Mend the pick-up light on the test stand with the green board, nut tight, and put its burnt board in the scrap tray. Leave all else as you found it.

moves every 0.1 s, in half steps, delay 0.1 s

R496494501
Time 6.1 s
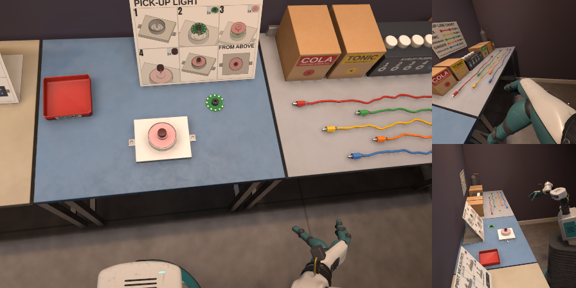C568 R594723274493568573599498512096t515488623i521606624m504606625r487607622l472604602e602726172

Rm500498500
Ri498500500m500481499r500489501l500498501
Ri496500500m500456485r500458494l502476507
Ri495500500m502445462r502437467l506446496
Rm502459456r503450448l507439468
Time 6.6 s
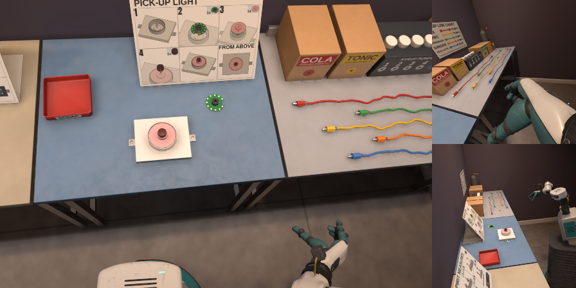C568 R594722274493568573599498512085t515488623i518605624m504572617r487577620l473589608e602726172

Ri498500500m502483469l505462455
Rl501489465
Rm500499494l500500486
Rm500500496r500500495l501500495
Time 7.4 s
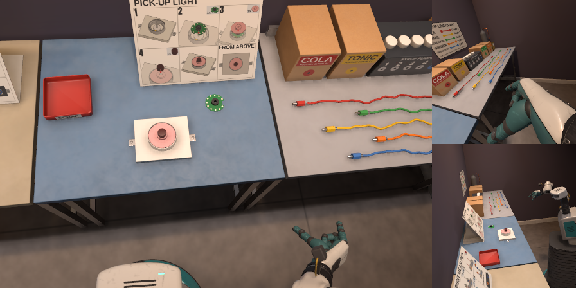C568 R594720273493568573599498512072t515488623i515605624m506544575r490540566l479539560e600721170

R494454499e481426474
R494448501e472408470
R496442501e471402471
R496450501e485426485
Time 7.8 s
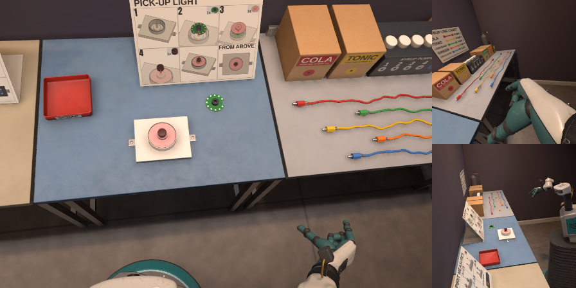C568 R594709273493568573599497512072t515488623i515606624m506544575r490541566l479539559e594701162

R498456502e494442491
R498458502e495444493
R496456501e493440492
R494454501e493440492
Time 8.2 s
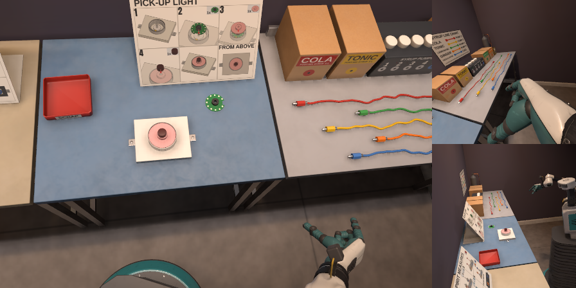C568 R594701273493568573599497512072t515488623i515606624m506544575r490541566l479539559e591689160

R496452501e493440492
R496452501e493440494
R498454502e493442494
R498458502e495448497
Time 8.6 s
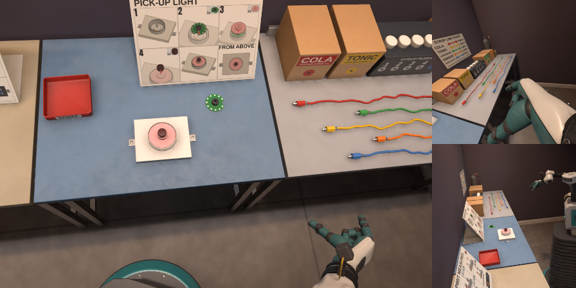C568 R594691273493568573599497512072t515488623i515606624m506544575r490541566l479539559e587669158

R498460502e496452497
R496458501e496452497
R496454501e495448497
R498458502e498452500
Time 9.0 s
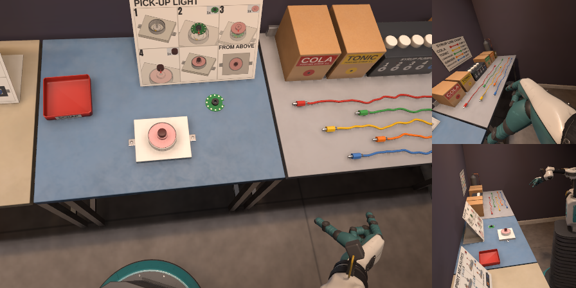C568 R594683273493568573599497512072t515488623i515606624m506544575r490541566l479539559e585659157

R498460502e500454500
R497456504e498450500
R497454504e496448499
R498458502e498452500
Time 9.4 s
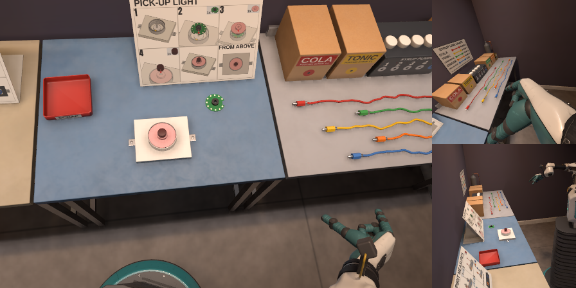C568 R594674273493568573599497512072t515488623i515606624m506544575r490541566l479539559e583646157

R498458502e500456500
R497458504e500454500
R497460504498500502500e502454500
R497464504e506460501
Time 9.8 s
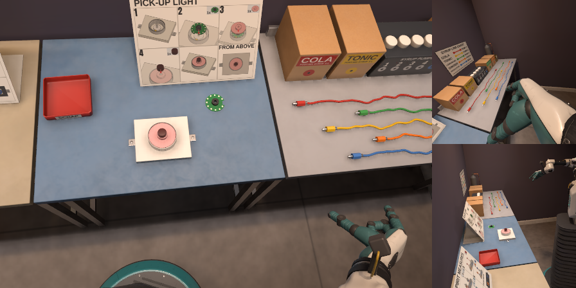C568 R594666273493568573599497512072t515488623i515606624m506544575r490541566l479539559e581634157

R497472504e508472500
R497482504e508486500
hold
hold
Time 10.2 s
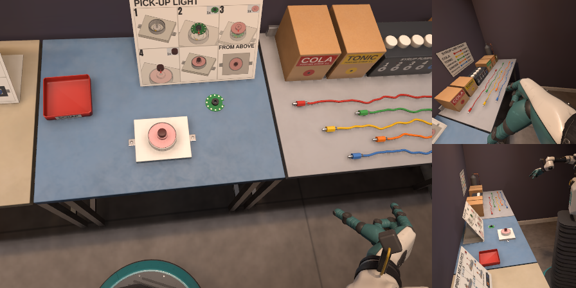C568 R594661274493568572599498512072t515488623i515606624m506544575r490541566l479539559e581625158

hold
hold
hold
B500500501
B501503507
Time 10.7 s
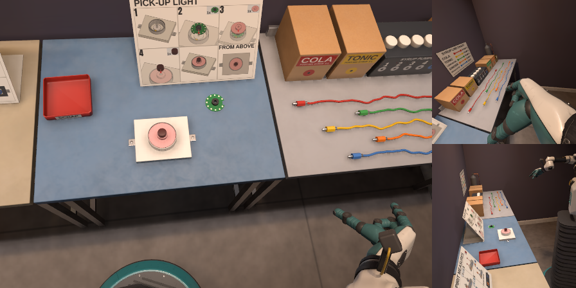C568 R594661274493568573599498512072t515488623i515606624m506544575r490541566l479539559e581625158

B502507518
B503512532
B504518544
B506522554
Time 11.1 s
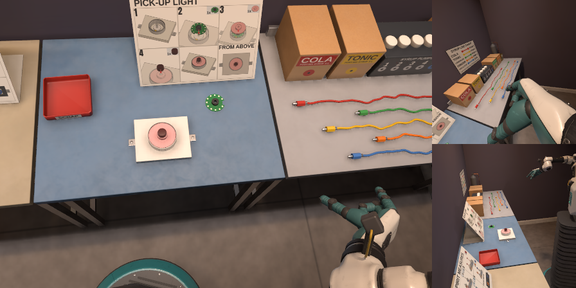C568 R585661283487568572598498519072t515488623i515606624m506544575r490541566l479539559e580625165

B507525564
R497498505 B506527570
B506530574
B507530575
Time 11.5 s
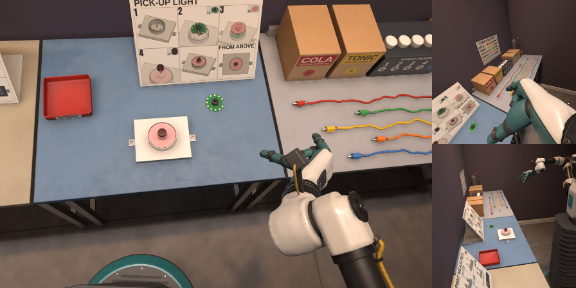C568 R554661309474569568593498538072t515488623i515606624m506544575r490541566l479539559e573625190

B507529575
B506527570
B506525564
B505522554
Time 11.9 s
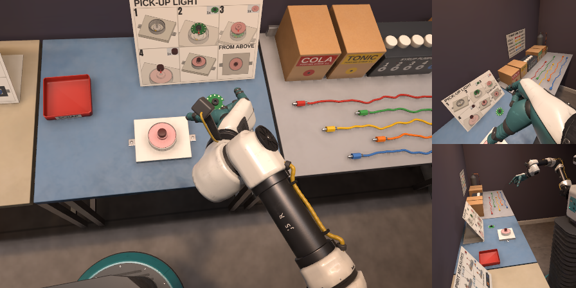C568 R515661329460569560582498557072t515488623i515606624m506544575r490541566l479539559e560625218

B505518544
B504513533
B502508520
hold
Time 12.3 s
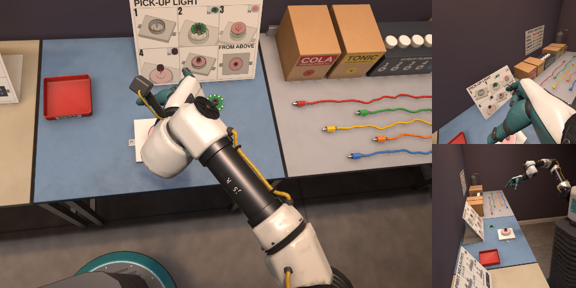C568 R492661337453569555575498567072t515488623i515606624m506544575r490541566l479539559e549626233

hold
hold
hold
hold
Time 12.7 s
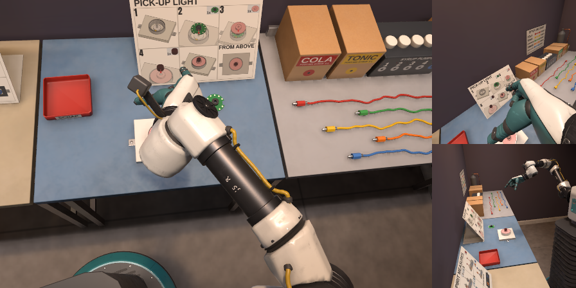C568 R492661336452568555574498567072t515488623i515606624m506544575r490541566l479539559e548626235

hold
hold
hold
hold
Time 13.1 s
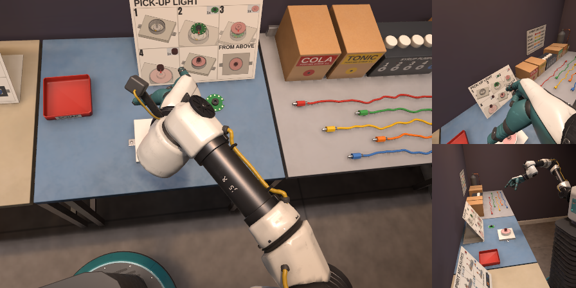C568 R491661336452569555574498567072t515488623i515606624m506544575r490541566l479539559e548625234

hold
R494498501
R489496502501498504500
R485496503502496509500
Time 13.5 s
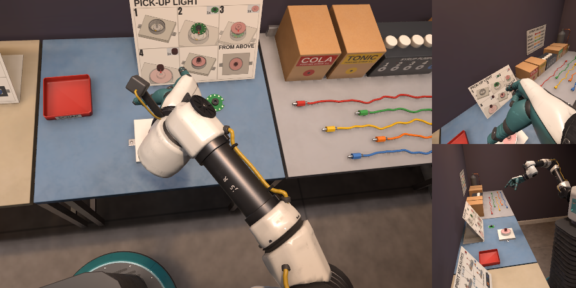C568 R491661337452568555574498567072t515488623i515606624m506544575r490541566l479539559e547625234

R483496505501496515500
R478494506502496519500
R474492507503494523500
R470490508504492528500
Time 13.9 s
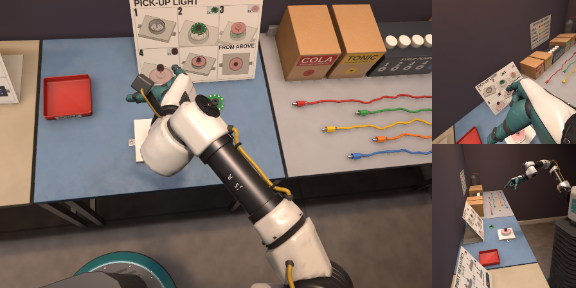C568 R487660338442561554572506569072t515488623i515606624m506544575r490541566l479539559e549628236

R465486509506490532500
R463482509505490534500
R461478508506488540500
R462476506507488544500
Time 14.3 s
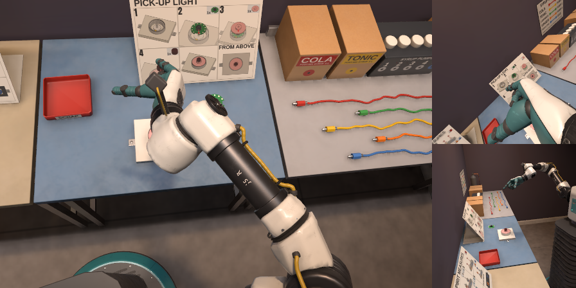C568 R479656339423539551561523576072t515488623i515606624m506544575r490541566l479539559e554637240

R462470506506488548500
R462464506505486552500
R466458505507486557500
R471452504506484560500
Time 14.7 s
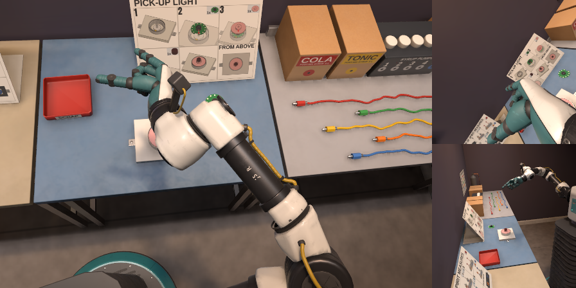C568 R472649340411509544544538581072t515488623i515606624m506544575r490541566l479539559e557645244

R475446501505484564500
R484444501504484566500
R492442500506484569500e500594537
R502442500505484573500e494594538
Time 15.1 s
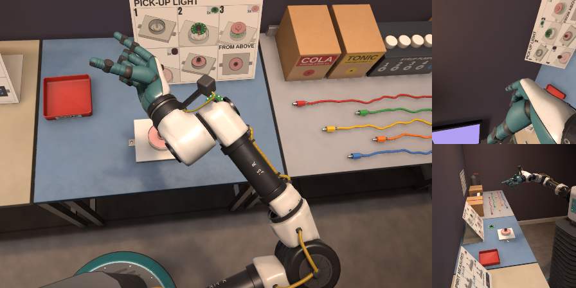C568 R469635340415457531507549587072t515488623i515606624m506544575r490541566l479539559e560667252

R512442501504482577500e488594536
R522444501504480578500e484598537
R535450501502482578500
R545460501502482580500
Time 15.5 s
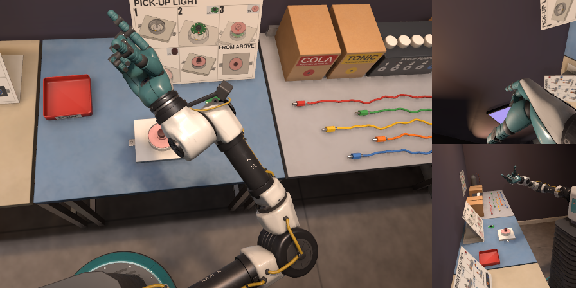C568 R477621340450416521468540586072t515488623i515606624m506544575r490541566l479539559e556685259

R553470501503480582500e458596534
R559480502505480583500
R566492506503482584500
R571506511503482584500
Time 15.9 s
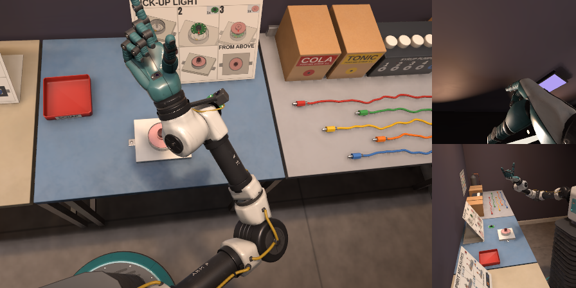C568 R493617341506401516440509579072t515488623i515606624m506544575r490541566l479539559e546706266

R573524513505482583500
R571540513505484583500
R567556514503486582500
R558570516503488582500
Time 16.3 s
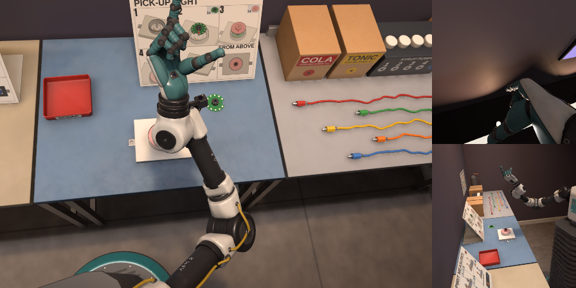C568 R512627345561423518437467571072t515488623i515606624m506544575r490541566l479539559e531722271

R549580519504488580500
R537590518502490578500
R525600516502492576500
R512604513501496574500
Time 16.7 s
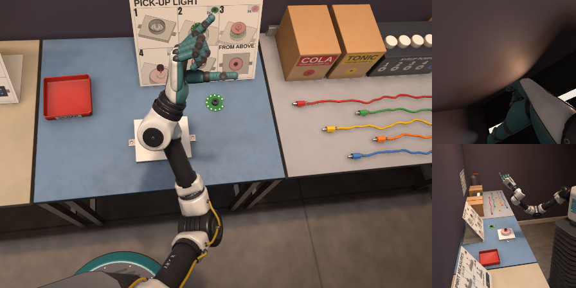C568 R521646349590463523458438566072t515488623i515606624m506544575r490541566l479539559e518731273

R500608510499498571500
R488614510499498573500
R479622512498496575500
R472634517499496584500
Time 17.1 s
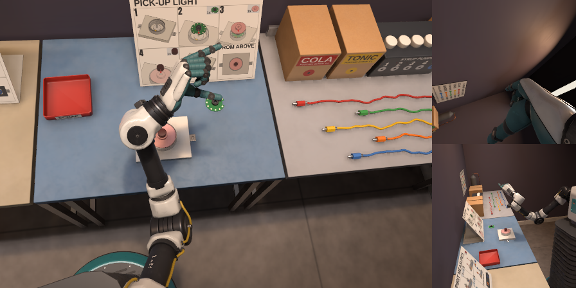C568 R521673352595516526495425565072t515488623i515606624m506544575r490541566l479539559e499739273

R465636519497500583500
R459630518495502581500
R456620513496506577500
R454608507493510570500
